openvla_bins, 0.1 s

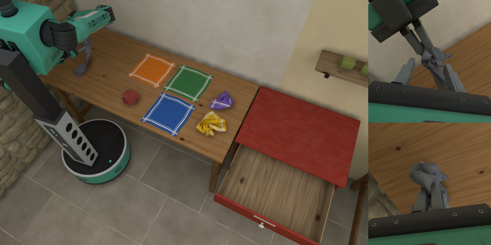R -753 -620 2037, 3 52 85, 78 52 -35, 7. L -780 -595 2029, 61 -62 49, 59 77 25, 58. Base. Camera 2385, -4 -52 -85

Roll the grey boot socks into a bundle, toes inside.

128 128 128 128 128 128 18 128 129 130 128 128 128 133 128 128 128
